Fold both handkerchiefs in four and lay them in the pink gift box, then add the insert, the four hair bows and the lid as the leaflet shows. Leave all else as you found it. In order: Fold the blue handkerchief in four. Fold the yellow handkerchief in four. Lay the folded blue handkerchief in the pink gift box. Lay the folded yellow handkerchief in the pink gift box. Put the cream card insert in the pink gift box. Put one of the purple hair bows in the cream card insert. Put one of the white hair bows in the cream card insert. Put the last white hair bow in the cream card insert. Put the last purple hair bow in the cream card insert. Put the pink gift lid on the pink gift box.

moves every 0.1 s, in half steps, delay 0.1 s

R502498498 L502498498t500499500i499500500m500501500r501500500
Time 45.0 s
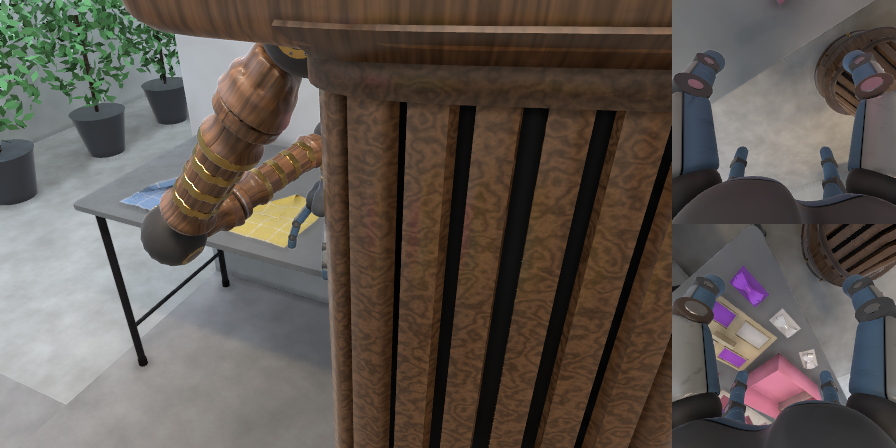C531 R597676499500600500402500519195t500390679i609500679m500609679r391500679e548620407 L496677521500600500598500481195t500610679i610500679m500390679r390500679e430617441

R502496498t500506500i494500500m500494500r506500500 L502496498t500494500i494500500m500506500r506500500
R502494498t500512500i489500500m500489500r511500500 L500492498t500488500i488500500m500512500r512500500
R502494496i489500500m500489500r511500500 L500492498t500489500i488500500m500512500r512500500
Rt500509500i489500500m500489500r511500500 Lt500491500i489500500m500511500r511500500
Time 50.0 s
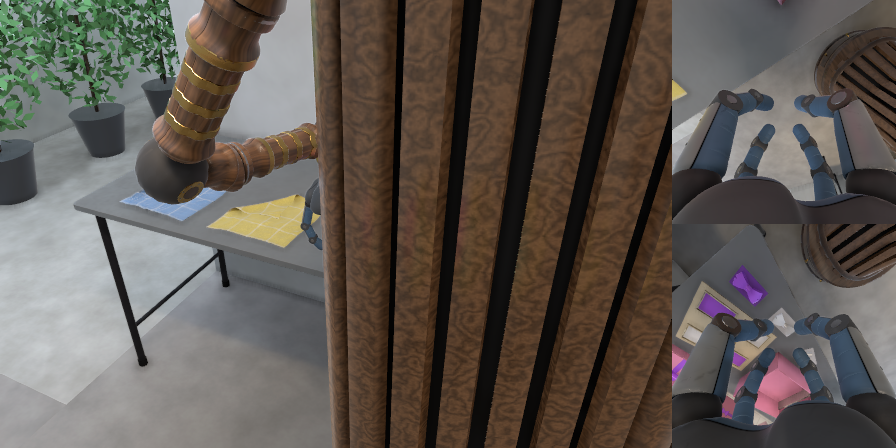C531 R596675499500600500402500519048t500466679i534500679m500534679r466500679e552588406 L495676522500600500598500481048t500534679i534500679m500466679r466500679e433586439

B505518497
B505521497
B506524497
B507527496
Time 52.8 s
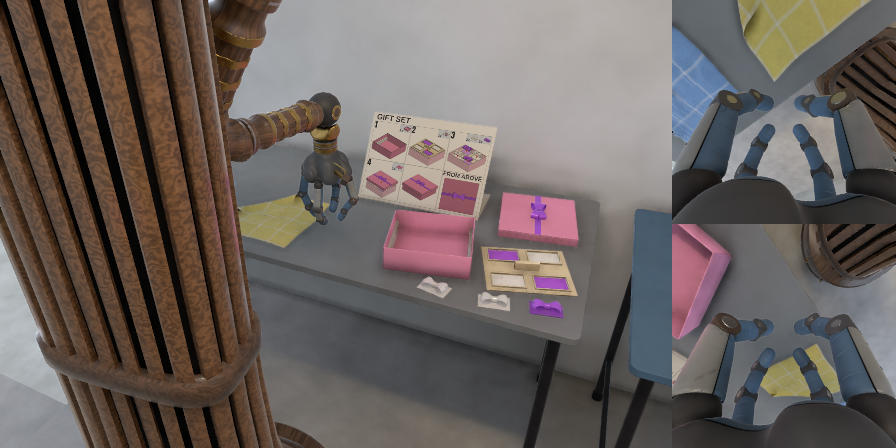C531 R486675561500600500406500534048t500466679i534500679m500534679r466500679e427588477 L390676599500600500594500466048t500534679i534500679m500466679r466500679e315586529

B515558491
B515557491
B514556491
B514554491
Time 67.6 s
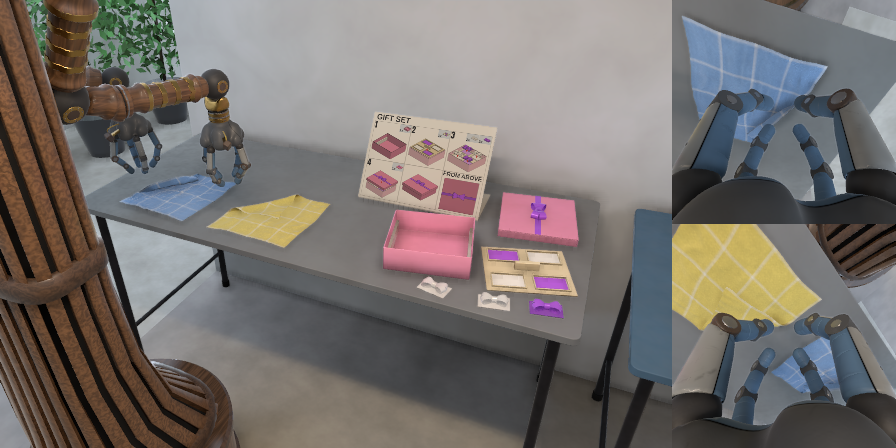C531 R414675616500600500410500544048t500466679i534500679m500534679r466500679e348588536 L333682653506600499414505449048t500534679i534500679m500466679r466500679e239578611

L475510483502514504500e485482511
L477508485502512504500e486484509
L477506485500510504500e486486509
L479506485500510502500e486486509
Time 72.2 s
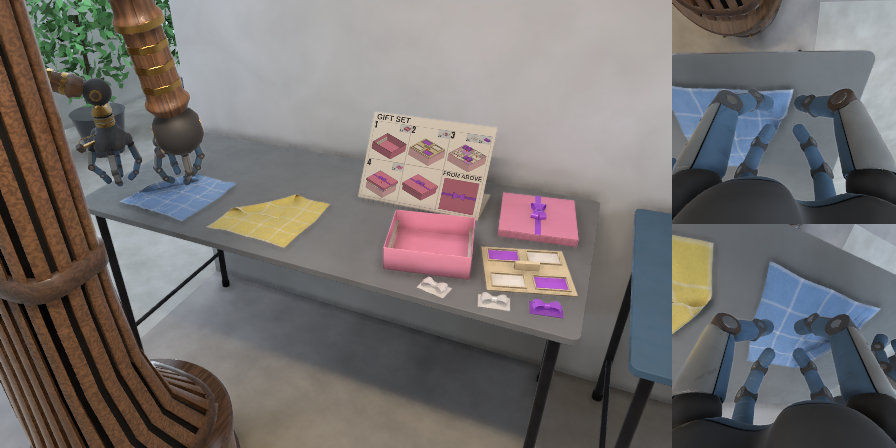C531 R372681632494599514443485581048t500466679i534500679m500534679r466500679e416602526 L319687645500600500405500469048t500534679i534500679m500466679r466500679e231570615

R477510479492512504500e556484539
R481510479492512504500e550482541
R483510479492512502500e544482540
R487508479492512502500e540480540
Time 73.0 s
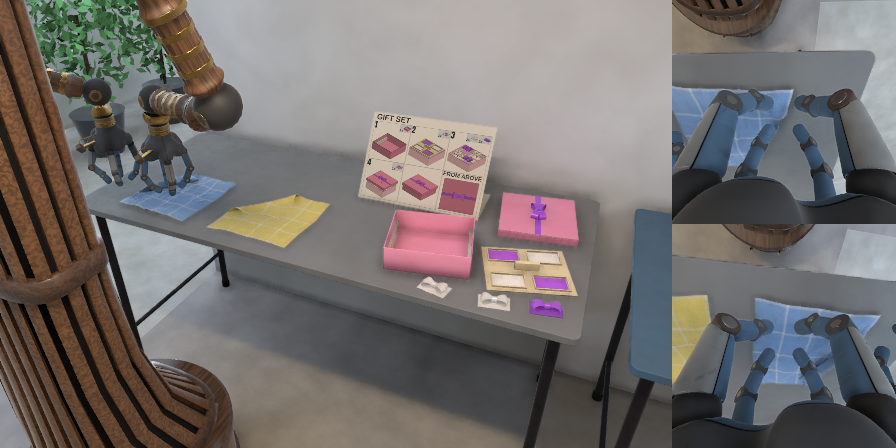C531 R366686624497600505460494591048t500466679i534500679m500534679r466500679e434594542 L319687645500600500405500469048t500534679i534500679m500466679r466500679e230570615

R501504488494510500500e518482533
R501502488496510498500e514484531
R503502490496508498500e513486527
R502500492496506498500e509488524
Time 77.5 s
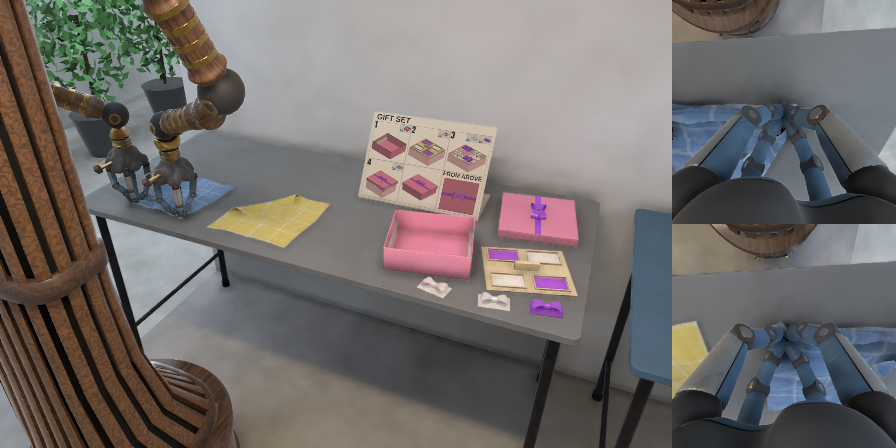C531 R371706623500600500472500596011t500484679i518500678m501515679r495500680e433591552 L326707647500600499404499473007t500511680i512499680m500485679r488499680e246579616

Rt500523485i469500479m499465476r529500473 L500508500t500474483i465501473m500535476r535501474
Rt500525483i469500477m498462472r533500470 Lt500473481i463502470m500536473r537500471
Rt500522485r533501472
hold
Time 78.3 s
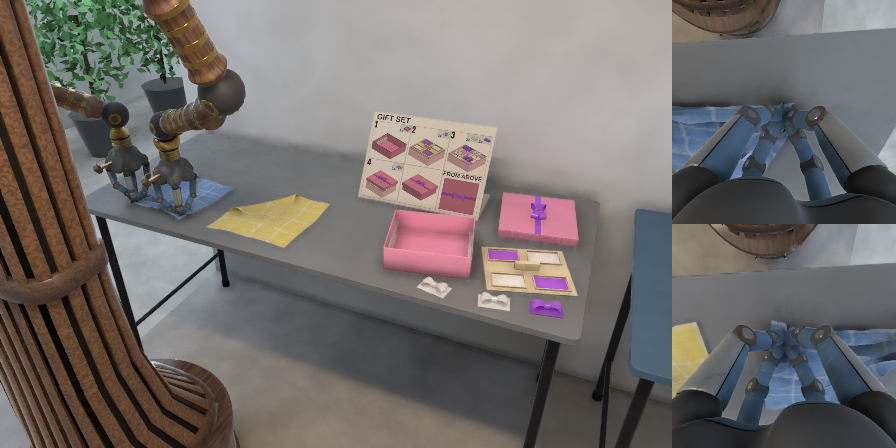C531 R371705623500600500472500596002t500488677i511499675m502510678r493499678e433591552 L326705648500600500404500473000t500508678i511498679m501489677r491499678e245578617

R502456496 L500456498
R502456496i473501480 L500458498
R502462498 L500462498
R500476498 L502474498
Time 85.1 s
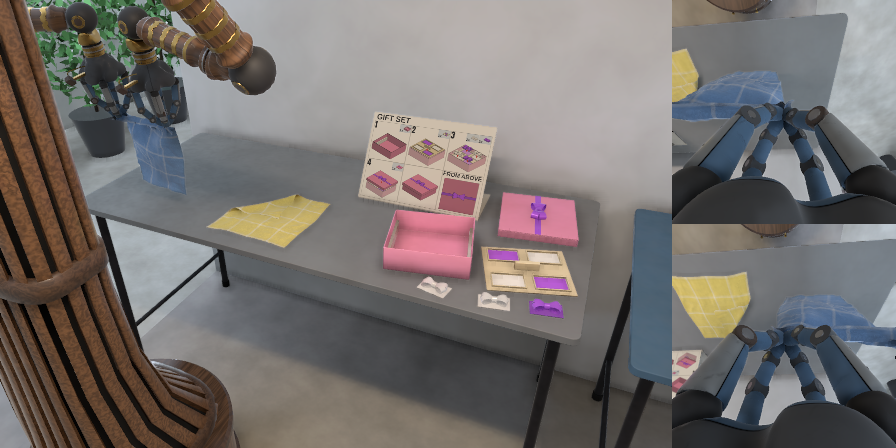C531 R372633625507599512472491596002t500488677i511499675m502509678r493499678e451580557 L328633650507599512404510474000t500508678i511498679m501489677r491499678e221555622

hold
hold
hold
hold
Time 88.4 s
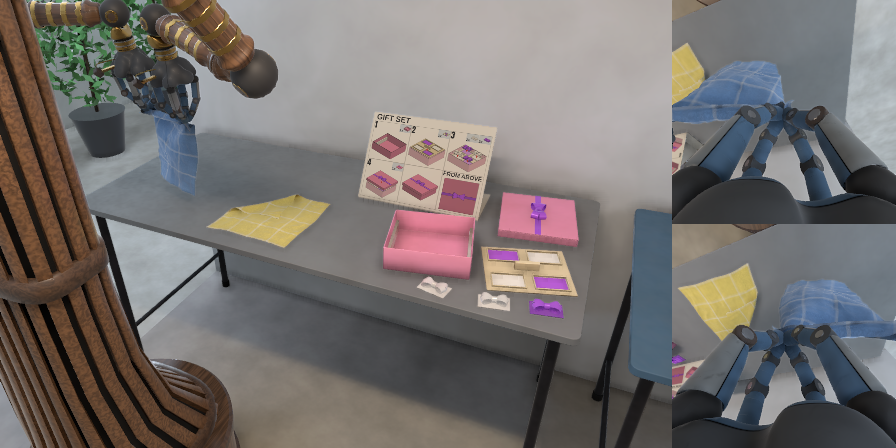C531 R388633635509599509501491600002t500488677i511499675m502509678r493499678e452581554 L350633668508599508400508499000t500508678i511498679m501489677r491499678e243553642

R556498535500532500500e503492510 L581498562502526498500
R556496535500532502500e501494510 L583498562502528498500
R554498535500532502500e499494510 L583498560500528500500
R554500537500532500500e499492514 L583498560502528500500
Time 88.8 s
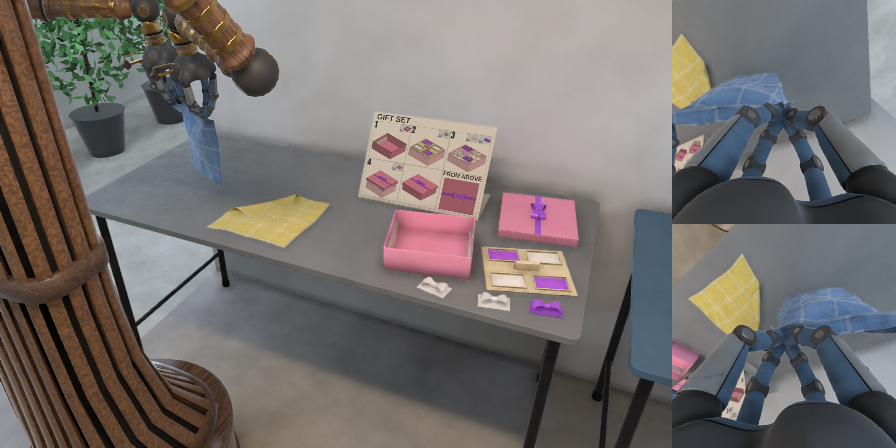C531 R400633644509599505526492596002t500488677i511499675m502509678r493499678e452580555 L368634682509599505402508520000t500508678i511498679m501489677r491499678e262549655

R554500537500532500500e499490518 L583498562502528500500
R548502535502532500500e499492518 L585500560502528500500
R537506530502528502500 L587506557502526498500
R505522516502516502500 L586522550502528498500
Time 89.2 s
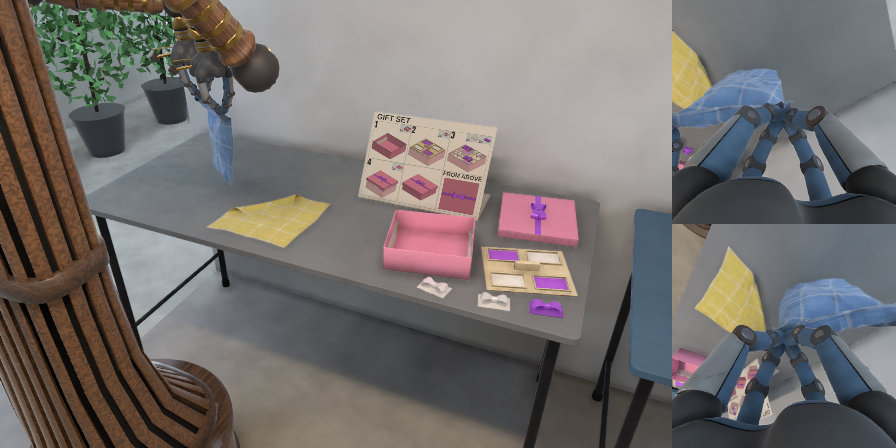C531 R411635653509600502550494586002t500488677i510499675m502509678r493499678e452579558 L390635698510599503410508542000t500508678i511498679m500489677r491499678e283544662

R472542503500504502500 L576540542502526500500
R452564494500500502500 L531562520502516502500e570510494
R447576487502500502500 L482578497e519528485
R439576483502500502500 L449580487502500500500e485538481
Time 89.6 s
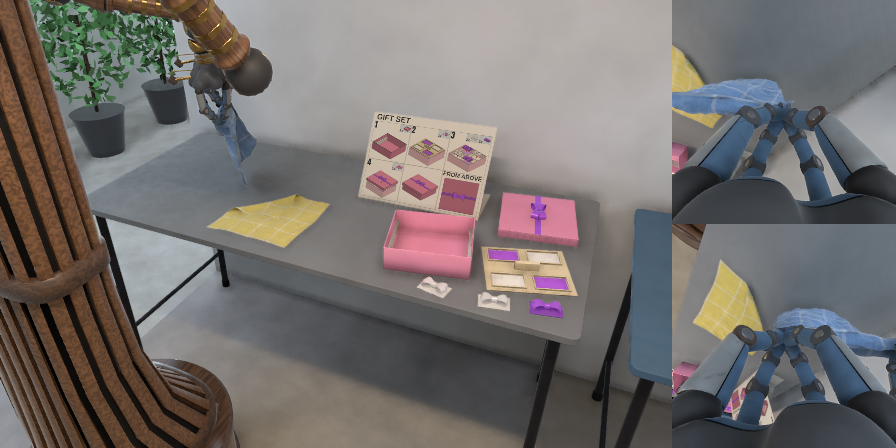C531 R403648652507600501551495586002t500488677i510499675m502509678r493499678e445583558 L396648701508600501414506551000t500508678i511498679m500489677r491499678e297546661

R429572480 L435574483502500502500e473536481
R427568478500500502500 L427568482
R429564478500500504500 L425564480500500502500
R431562480e466510504 L423562480500500504500
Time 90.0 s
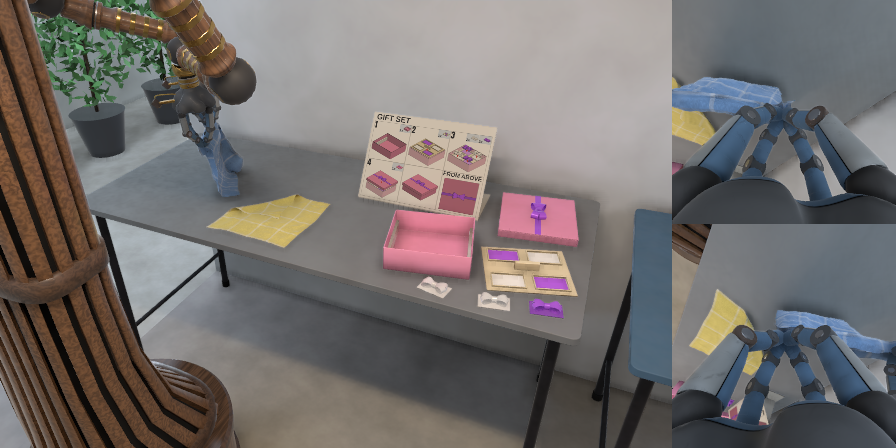C531 R387663648506600501551496586002t500488677i510499675m502509678r493499678e436587557 L380664698507600502414505552000t500508678i511498679m500489677r491499678e287554656

R433560481502498504500 L423562478500500504500
R433560479 L421560478500500504500
R435556479500500504500 L427556478500500504500e469520482
R461534486 L457532486
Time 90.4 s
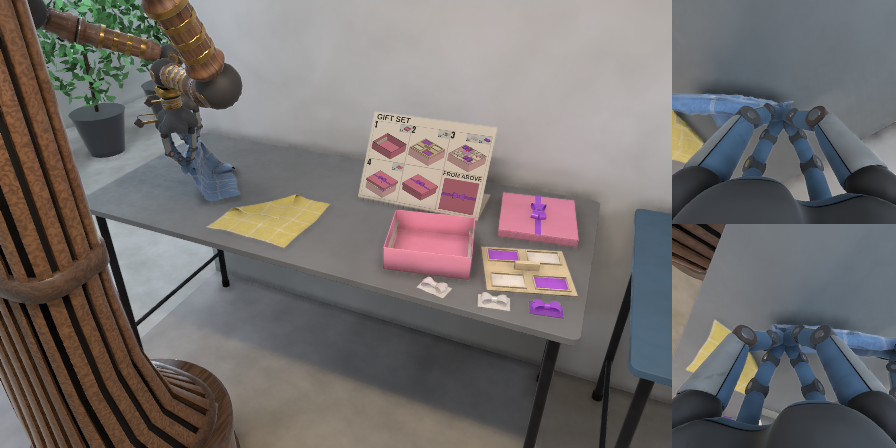C531 R371677644504600500551498586002t500488677i510499675m502509678r493499678e427589559 L364677693504600501414503552000t500508678i511498679m500489677r491499678e277559651

L486508493
R502498498502500502500
L504498496498500502500
hold
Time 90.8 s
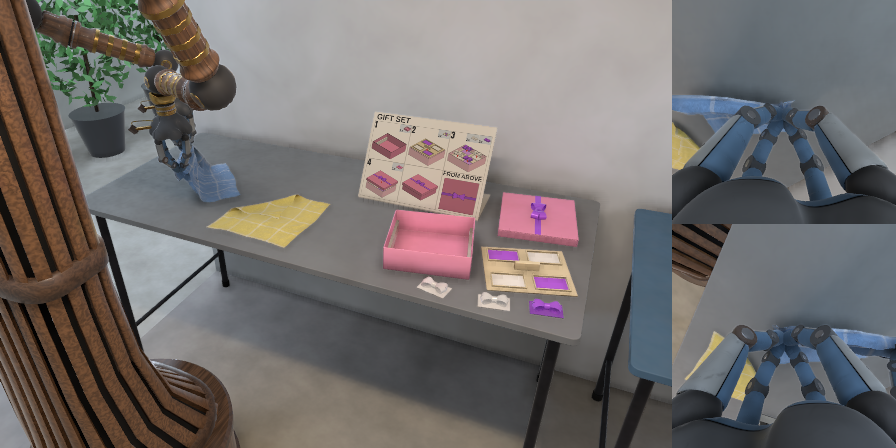C531 R370679644503600501551498586002t500488677i510499675m502509678r493499678e426590558 L362679693504600501414503552000t500508678i511498679m500489677r491499678e276560651

hold
hold
hold
L500498498
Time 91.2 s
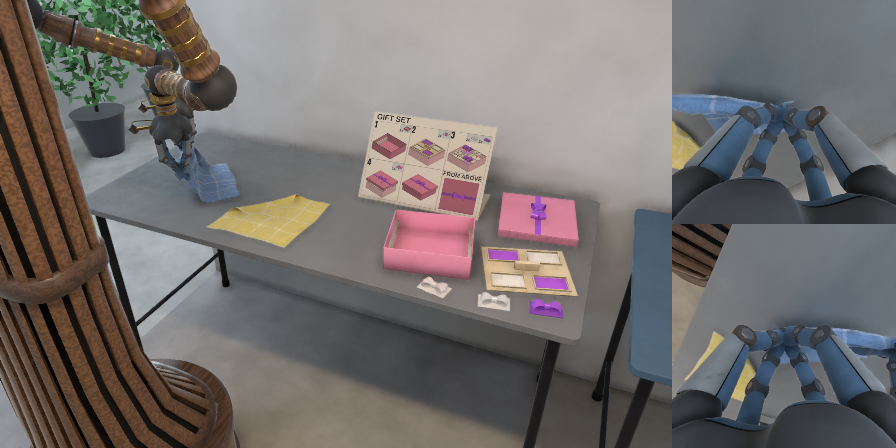C531 R370678644503600501551498586002t500488677i510499675m502509678r493499678e426590558 L361679693504600500414503551000t500508678i511498679m500489677r491499678e276560651

R502496496 L500498498
hold
hold
hold
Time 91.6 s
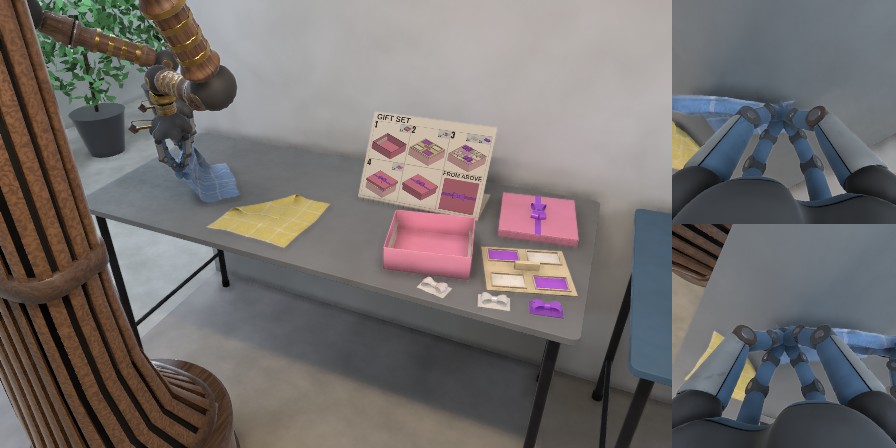C531 R370678644503600501551498586002t500488677i510499675m502509678r493499678e426590558 L361679693503600500414503552000t500508678i511498679m500489677r491499678e276560651

hold
R470526490500500502500 L466524490
R441554483 L433552481500500502500
R427564478500500502500e455498524 L419562476500500504500
R427560478500500504500e457496524 L419560478
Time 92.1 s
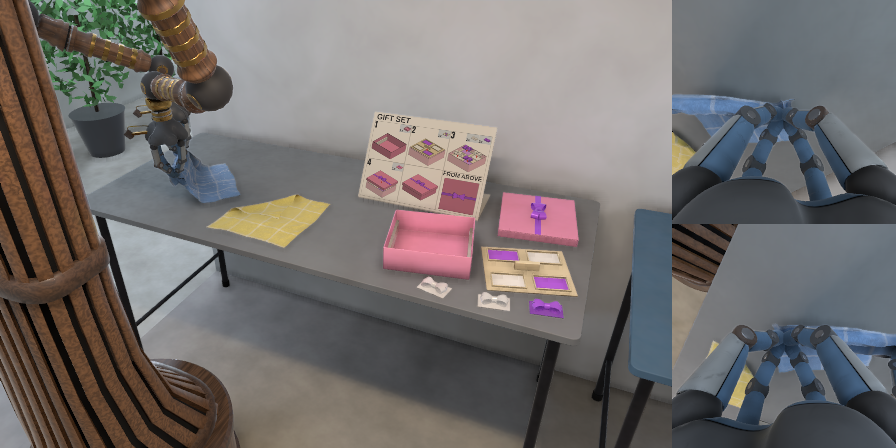C531 R361686641502600500551499586002t500488677i510499675m502509678r493499678e420590561 L352687690502600500414502551000t500508678i511498679m500489677r491499678e270563646

R435558481e455496522 L425558478500500504500
R445556481e455494520 L433554481
R457548484 L447546485
R465540488502500504500 L459540486
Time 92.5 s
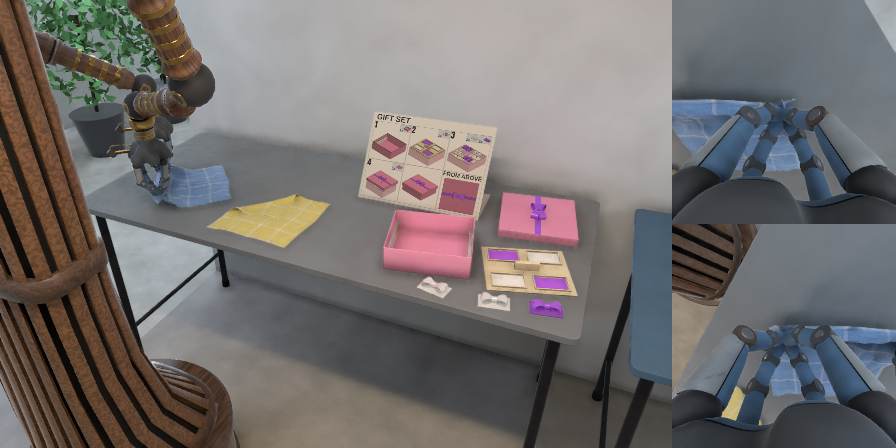C531 R347699638501600500551500586002t500488677i510499675m502509678r493499678e410589566 L336699687500600500414501552000t500508678i511498679m500489677r491499678e264568640

R473534489 L467534488
R478528491t500521486i474501480m498467474 L472528491t500476483i465502472m500533475r535501473
R486516491t500511491i485501488m498480483r520501483 L482516495t500488490i478502482m500521484r522501483
R494504492t500491499i508501499m498507497r489501499 L492504500t500511498i506502497m500495497r495501496
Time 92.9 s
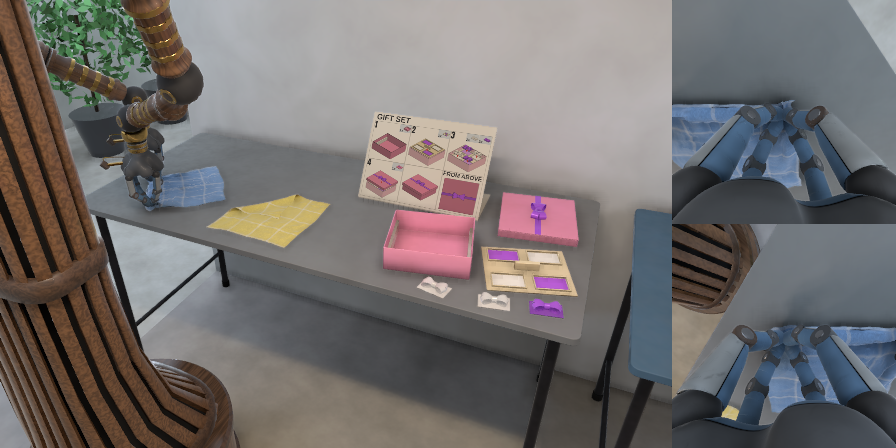C531 R342707636500600500551500586002t500488677i510499674m502510678r493499678e404588567 L329707685501600500414501552000t500508678i511497679m500488677r491499678e263570637

R498500492500500500500t500483501i524501504m498525501r475501501 Lt500527501i527502502m500477501r480501499
R498498494t500478503i528501506m498526503r468501504 L498500502t500528502i525502501m500472503r475501501
R498498494t500482504i521501506r476500503 L498498502t500523502i523501502m500477504r476500504
R498498492t500490502m500510502r488500501 L496498500t500515502i516500501m500490502
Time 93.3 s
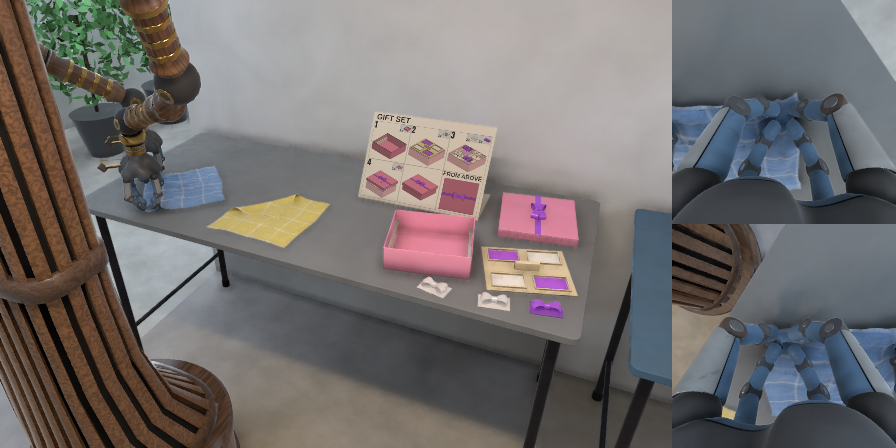C531 R341707635500600500551500586041t500470678i532500678m500531678r470500679e404588567 L328707686500600500414500552042t500531677i529500678m500469678r472500677e263570637

Rr494500500 L496498500t500511501i512499501m500496501
R500498492 L496500502t500506501i508499501r496500501
R498500492 L496500502t500501501m500498501
R498500492r499500500 L496500500t500498501m500497501r496501501
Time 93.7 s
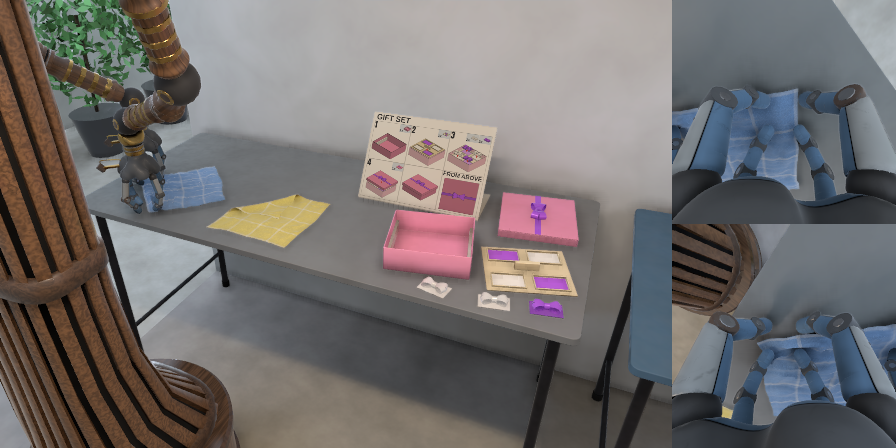C531 R340707634500600500551500586053t500463679i537500679m500536679r463500679e404589566 L327707686500600500414500552058t500542678i541499678m500464678r465499678e262570637

R498498492r500499500 L494500502t500497501i501501502
Lt500497500r497501501
R498500494 L496500502i499501501
R498500492r501500500 L496500502t500498500i498502501m499499501r500500501
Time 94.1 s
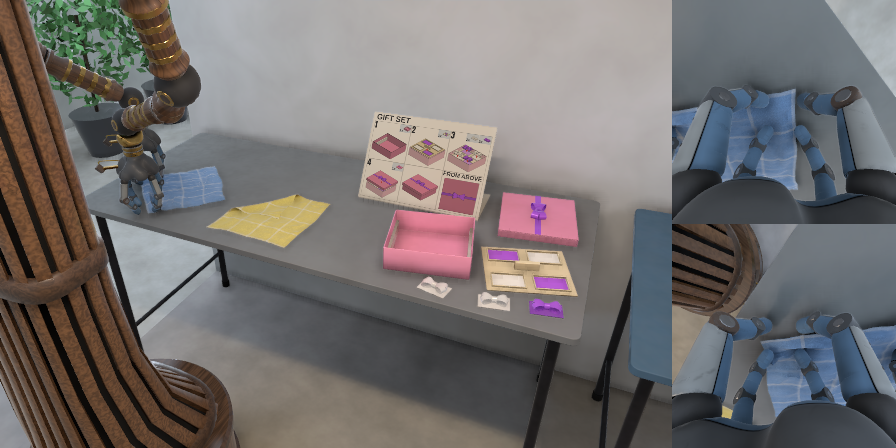C531 R340707633500600500551500586054t500463679i537500679m500537679r462500679e404589565 L326707687500600500414500552057t500539679i541499679m500462679r462500679e262570638

R498498492 L496500502i498502501m499500501r501500500
R498500492m500500499 L494502502i498502501
Li498502501m499501500r501500500
Rm499499499 L498502500m499502500
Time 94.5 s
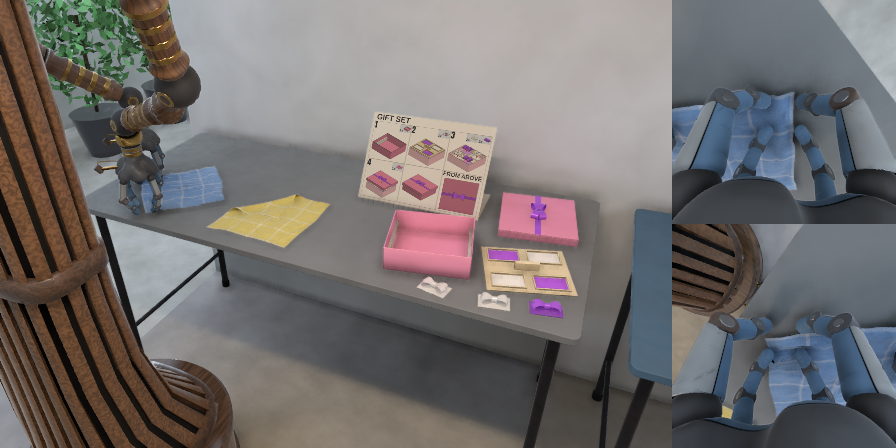C531 R339707632500600500551500586055t500463679i537500679m501538679r463500679e404590564 L325707687501600499414501552056t500537679i538499679m500461679r462500679e262570638

Lr501500500
Lm499502500
Ri500499499
Rt500500499 Li500501500
Rm500500501
R502496498t500502500i499500501r500500501 L500500498t500498500i498501500m500503500r503500500
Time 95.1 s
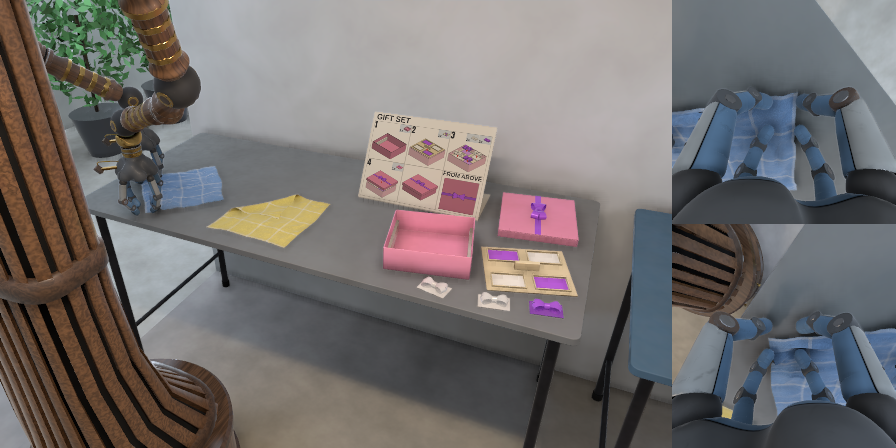C531 R339707632500600500551500586054t500463678i536500678m500537678r464500678e404590564 L325707687500600499414501552054t500537679i536500679m500464679r463500679e262570638

R504482500500496500500t500501500i499500500m500499500r501500500 L500488496502494502500t500496499i494500498m500506498r506500498e498492506
R506468502500490500500t500509497i488500495m500488495r513500495 L500472494502488502500t500489495i484500493m500516493r516500493
R515476513500488500500t500501499i498500499m500498499r502500499 L505476486500488500500t500483492i475499488m500525488r525500488
R525496521500488500500t500508497i488500495m500487495r512500495e509484524 L507494476500488500500t500501501i504499502m500497502r497500502
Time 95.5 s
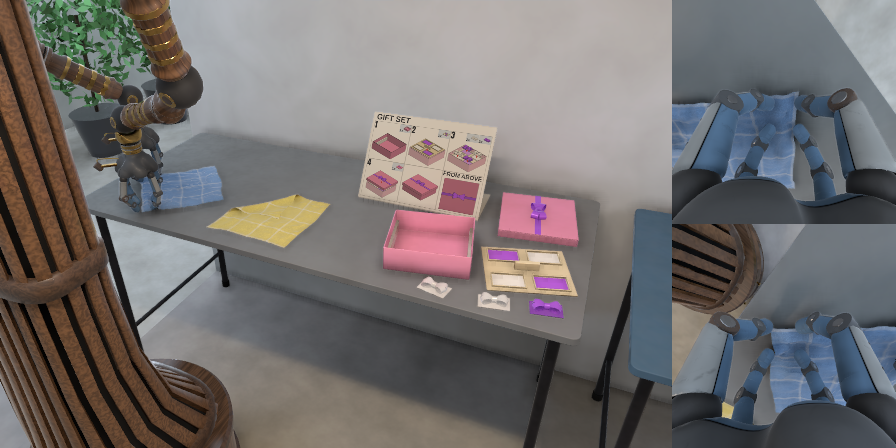C531 R340703633500600500546500589044t500468677i531500676m500532677r469500677e407590564 L325704687499600500412499547036t500530676i526501675m500473675r473500675e259568638

R521514519500492500500t500496502i505500503m500504503r495500503 L507514480500492500500
R510526507t500501500i498500500m500497500r503500500 L502524492
R502522498t500496502i506500503m500506503r494500503 L500520496t500504502
R500508498t500499501i502500501m500501501r498500501 Lt500500501i499500501m500501501r501500501
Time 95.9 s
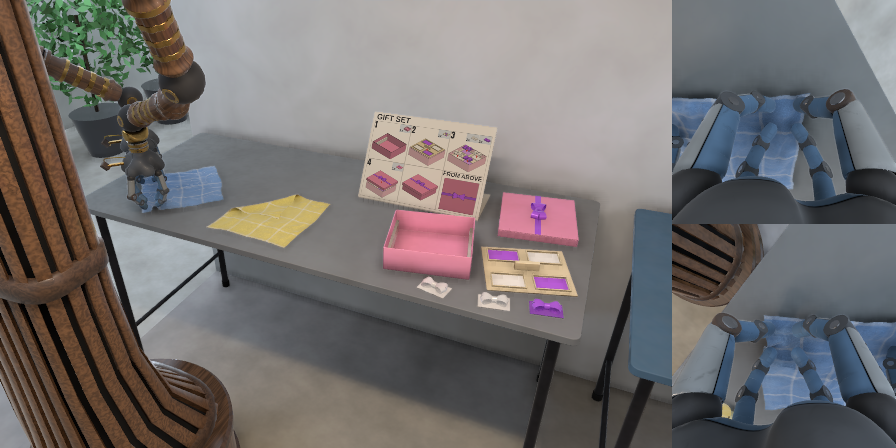C531 R343707636500600499542501591042t500468678i530500677m500530677r471500677e405588568 L326707684500600500409500542044t500532678i533500679m500469678r469500678e261571636

Rt500502502i499500502m500498502r502500502 L500504496t500497501i495500500m500504501r503500501
R500500500t500503501m500497501r503500501 Lt500496500
Rt500504501i497500501m500496501r504500501 Lt500495500i494500500m500505500r505500500
Rt500505500i495500500m500495500r505500500 L502504494t500496500i495500500m500505500r504500500
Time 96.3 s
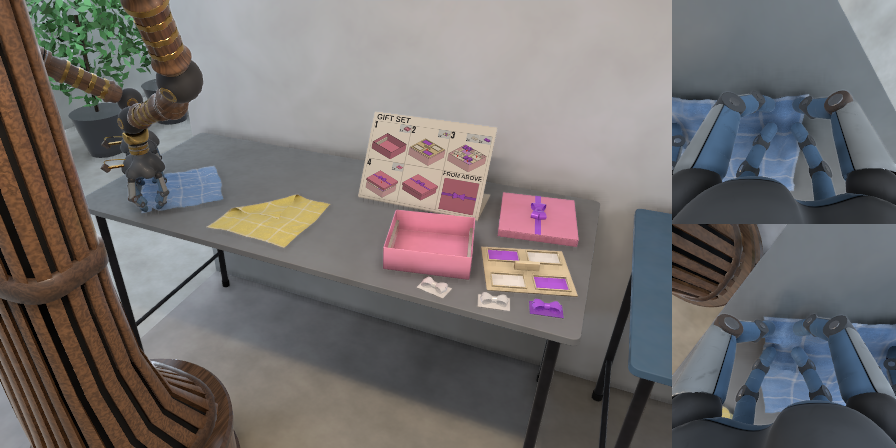C531 R343707637500600500542500591039t500470679i530500679m500529679r472500679e405587568 L326707684500600500409500543036t500529678i529500679m500473679r472500678e261571636

R500502500t500505500i495500500m500495500r505500500 Lt500496500i495500500m500504500r504500500
Rt500505500i495500500m500495500r505500500 Lt500496500i495500500m500504500r504500500
R500502498t500505500i495500500m500495500r505500500 L500504494t500496500i495500500m500504500r504500500
R500502498t500505500i495500500m500494500r505500500 Lt500497501i495500500m500504501r504500501
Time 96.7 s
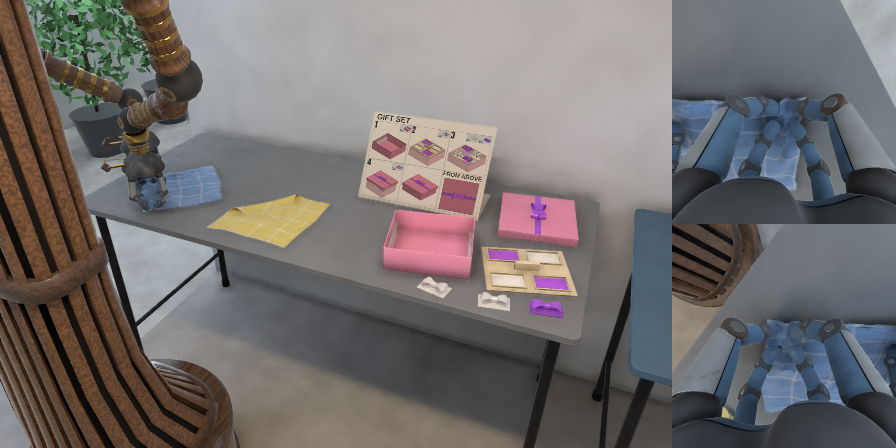C531 R343707637500600500542500591028t500476679i524500679m500524679r477500679e405587569 L326707684500600500410500543026t500523678i523500679m500478678r477500678e260571636

R500502498t500505500i495500500m500494500r505500500 L502504494t500497501i495500500m500504501r503500501
R500502498t500505500i495500500m500494500r505500500 Lt500496500i495500500m500504500r504500500
R500504498t500505500i495500500m500494499r505500500 L500504494t500496500i495500500m500505500r504500500
Rt500505500i494500500m500493499r505500500 Lt500496500i495500500m500505500r504500500
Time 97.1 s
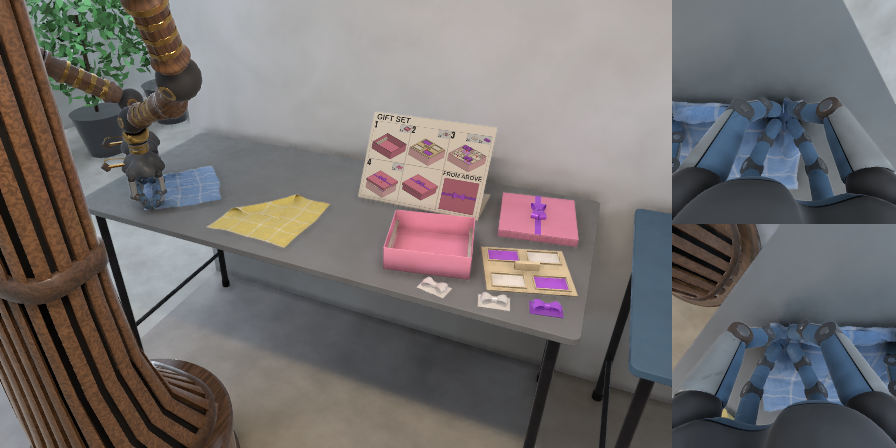C531 R343707638500600500542500591016t500482679i519500679m500518680r483500679e404587569 L327707683500600500410500543016t500518678i518500679m500482679r482500678e260571636

R500504496t500505500i495500500m500494499r505500500 L500504494t500496500i495500500m500505500r504500500
Rt500505500i495500500m499494500r505500500 Lt500496500i494500500m500505500r504500500
R500504496t500506500i494500500m499494500r506500500 L500506496t500496500i494500500m500505500r504500500
Rt500501499i493500499m499493499r501500499 L500506496t500495500i494499499m500506499r505500500
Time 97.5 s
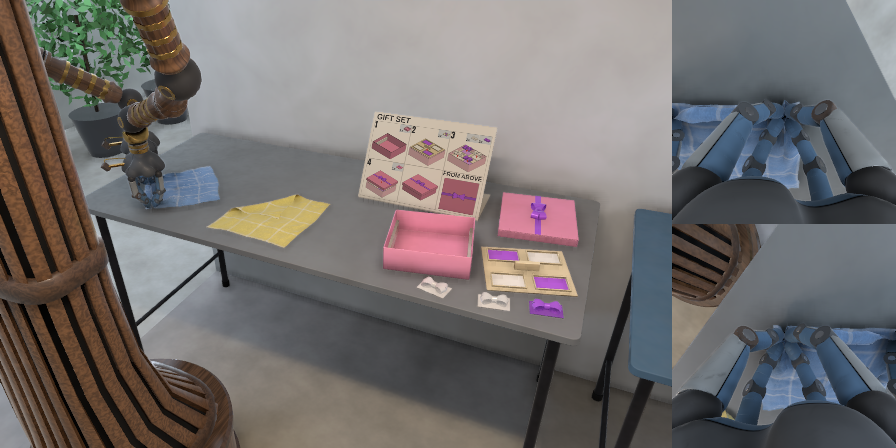C531 R343706638500600500542500591008t500486680i515501680m501514680r486501680e404587570 L327707682500600500410500543008t500514679i514501680m500487679r486500679e260571636

R502506496i492499499m500491500 Lt500495500i498499499m500501499r505500500
Rt500508496i492499495m500491495r509499495 Lt500494500r507499499
Rt500518491i479500486m500478485r523500487 Lt500494500r502499499
Rt500527484i466500474m500467473r536501476 Lt500494499
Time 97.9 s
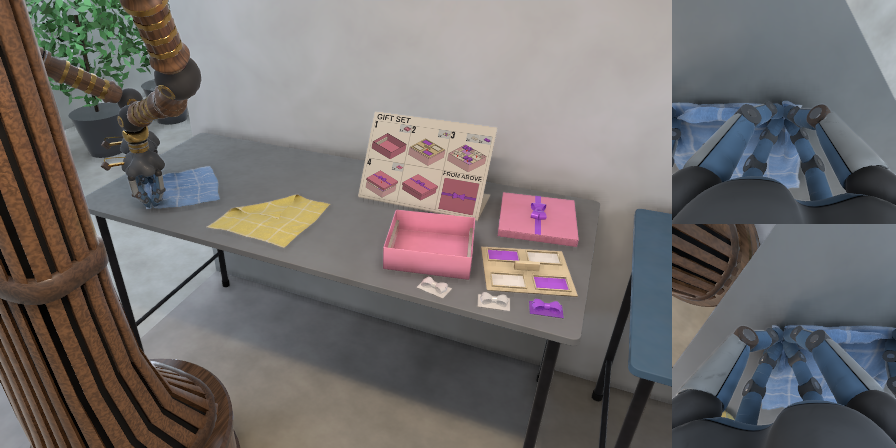C531 R343706639500600500542500591005t500486680i513500681m500511681r486500680e404586570 L327707682500600500410500543003t500510680i514500680m501486680r489500680e260571636

Rt500530480i460500469m499461468r541499470 Lt500492500
Rm499461469r540499470 Lt500488495i485500492m499515493r516501492
Ri461499470 Lt500481486i470501481m499529482r531502481
Lt500473478i460501470m499540471r542502469
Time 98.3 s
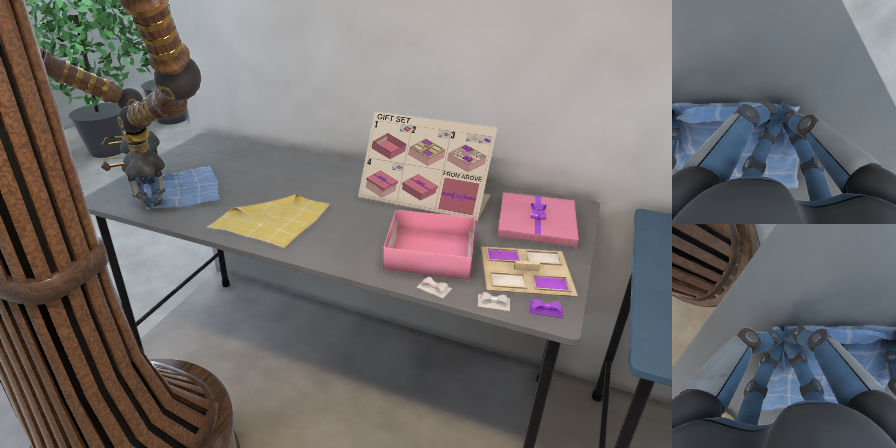C531 R342706639500600500542500591003t500488680i513501680m501511680r487501680e404587570 L326706683499600500409499542000t500505681i513498680m501487680r488498680e260571636

hold
R500498494 L500500496t500472479
R500484494 L500486496
R502468496 L500468496t500472480m499537471
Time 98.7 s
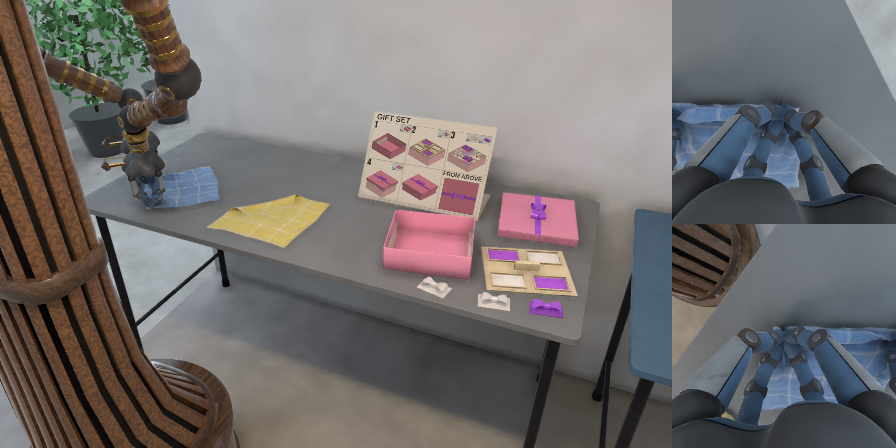C531 R343706639500600500542500591003t500488680i513501680m501511680r487501680e405587569 L327706682500600500410500543000t500506680i511499679m501489679r489499680e259571636

R502456496 L500456496i462501471
R500456494 L500456496
R500462496 L500460496
R502472498e510494507 L500472498e493484512
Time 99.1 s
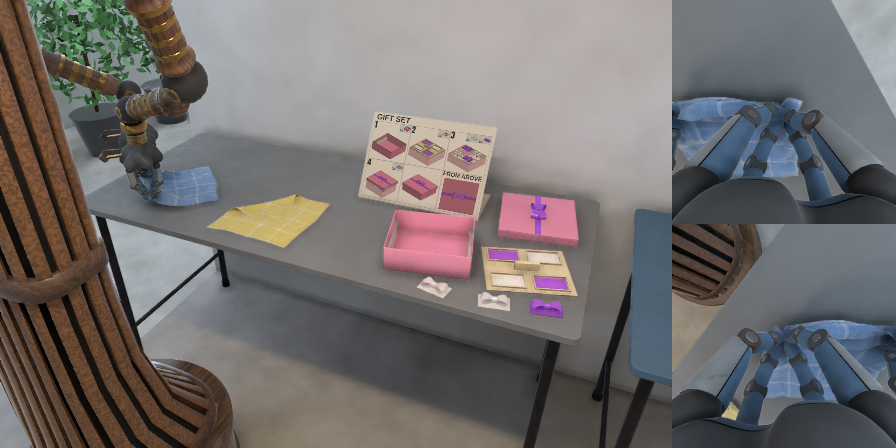C531 R342696638500600500542500591003t500488680i513501680m501511680r487501680e409588567 L326697682500600500410500543000t500506680i511499679m501490679r489499680e253567637

Re505494510 L502488498
hold
hold
hold
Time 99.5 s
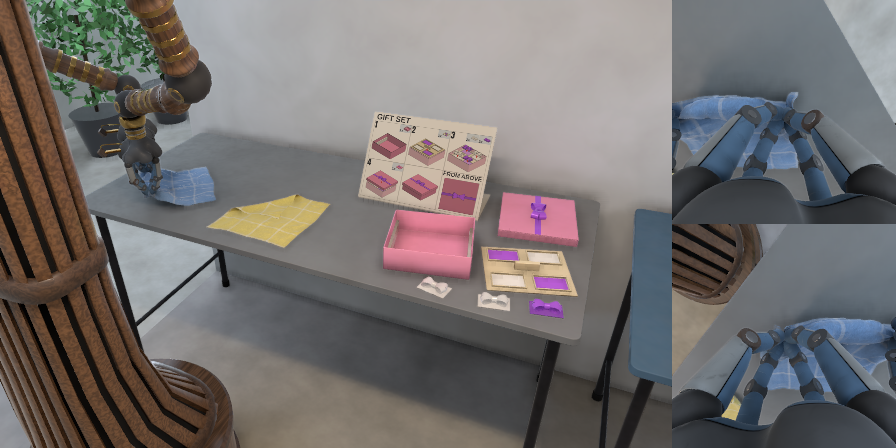C531 R343695639500600500542500591003t500488680i513501680m501511680r487501680e410588567 L327695682500600500410500543000t500506680i511499679m501490679r489499680e253566638

hold
R500498496
hold
L502498498
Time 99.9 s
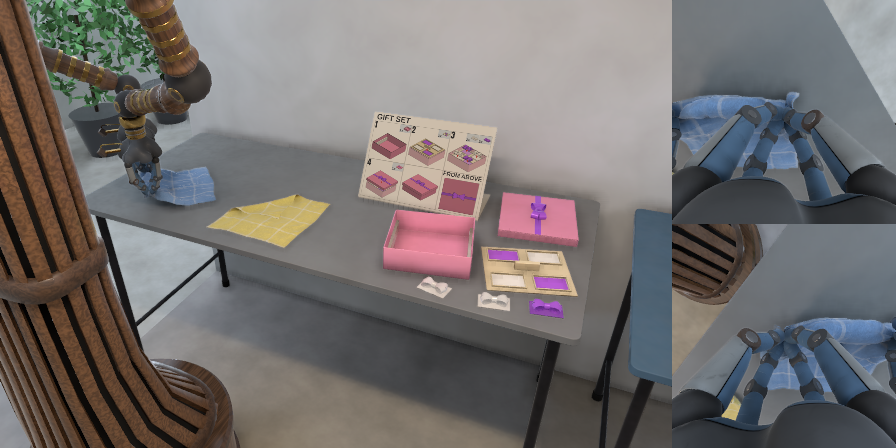C531 R343695638500600500542500591003t500488680i513501680m501511680r487501680e410588567 L327695682500600500410500543000t500506680i511499679m501490679r489499680e253566638

hold
hold
hold
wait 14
R511474491502492498500 L501474486502492498500
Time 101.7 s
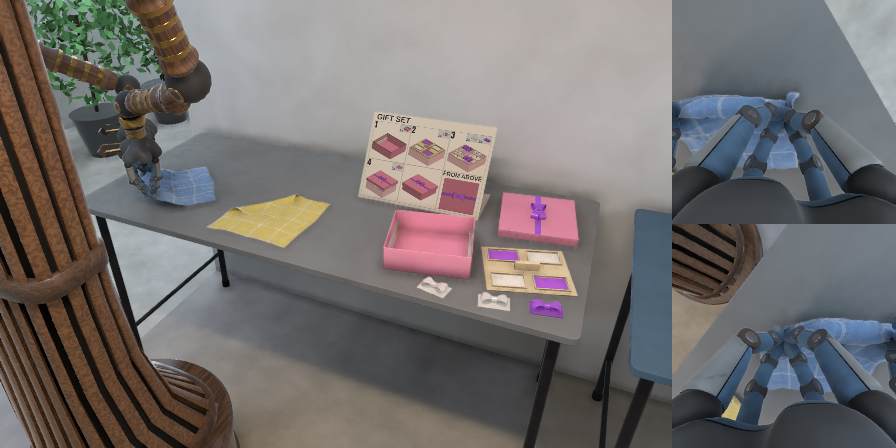C531 R343695638500600500542500591003t500488680i513501680m501511680r487501680e410588567 L327695682500600500410500543000t500506680i511499679m501490679r489499680e253566638

R523448485502484498500 L499446476502484498500
R535426480502478496500 L496422466502478496500
R539412474502474496500e555500479 L496408458502472496500
R541406472502472494500e559494485 L496402454502470496500
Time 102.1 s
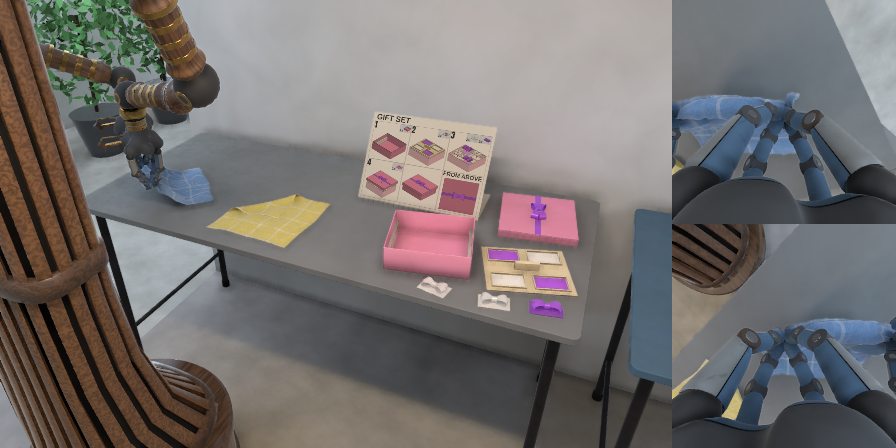C531 R348682636501600502530498595003t500488680i513501680m501511680r488501680e421590561 L326682677502600502405502530000t500506680i511499679m501490679r489499680e241563633

R545406474500470494500e557490491 L498404452500470496500
R545406478500468494500e556486497 L501408450500468496500
R545406480502466494500e558480505 L501410446502468496500
R545410478502466492500e560474507 L501414440504468496500
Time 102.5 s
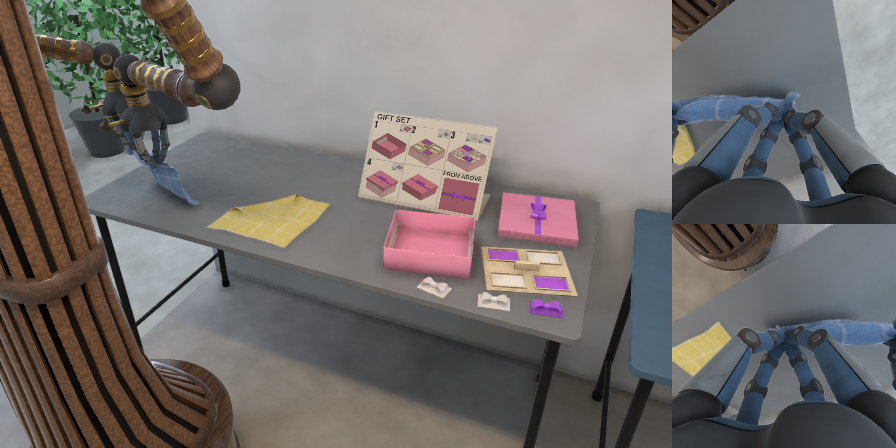C531 R357661631504600506506494600003t500488680i513501680m501511680r488501680e434588557 L326661667505600505400505507000t500506680i511499679m501490679r489499680e229561625

R545418476502466492500e558472509 L503420436504466496500
R541432474502466494500e558472507 L504432430504466496500
R537448476502466496500 L504448428502466498500
R537474488500470496500 L509476444500470500500
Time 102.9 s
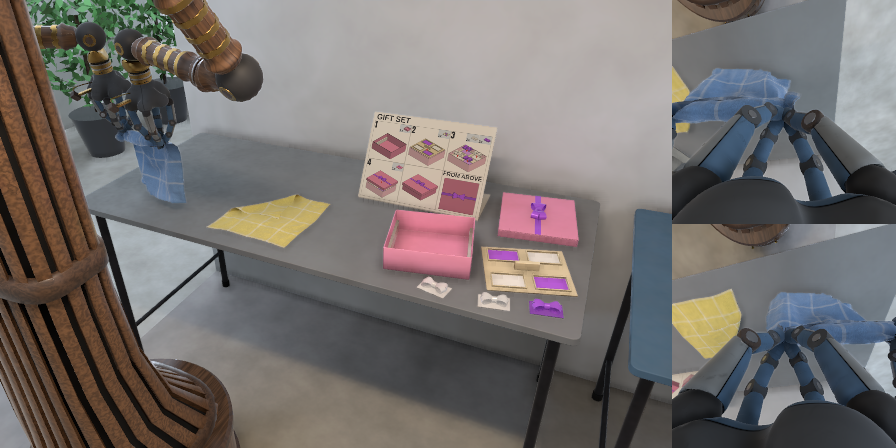C531 R366645627505599511480491598003t500488680i513501680m501511680r488502679e448582557 L327645653507599510402508482000t500506680i511499679m501490679r489499680e223564614

R536504506498476498500 L513506473500476500500
R533542530494488502500 L521542511496486502500
R531568552492496504500 L528568545492496504500
R533572566494500504500e489490525 L533572564492500504500
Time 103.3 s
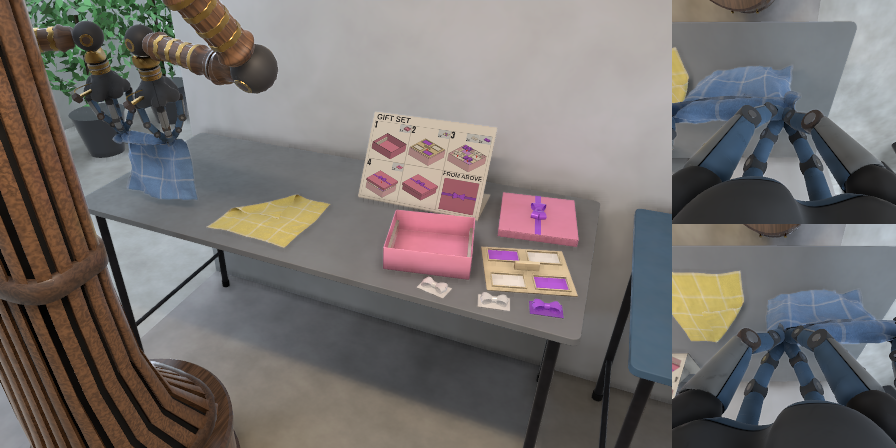C531 R373649630504599509466493594003t500488680i513501680m501510680r488502679e451579559 L330649651505599509406507467000t500506679i511499679m501490679r489499680e230570614

R536566572496500502500 L536566572494500504500
R538560574496500502500 L538560572496500504500
R538558574496500504500 L538556572498500502500
R540556574498500504500 L538556574498502500500
